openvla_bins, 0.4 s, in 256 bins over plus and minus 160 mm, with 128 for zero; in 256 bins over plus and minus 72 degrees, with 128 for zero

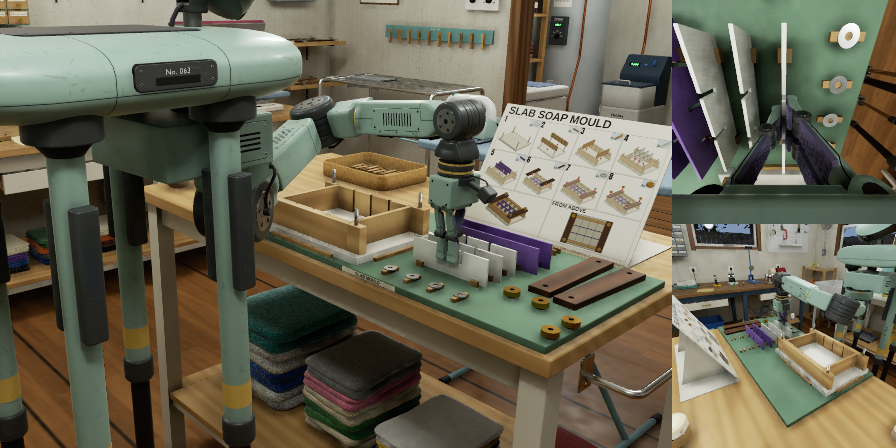R 211 52 1331, -2 95 31, -74 19 -64, 3. Base. Camera 1354, 1 -95 -31

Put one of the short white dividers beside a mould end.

108 76 137 128 111 122 1 128 128 128
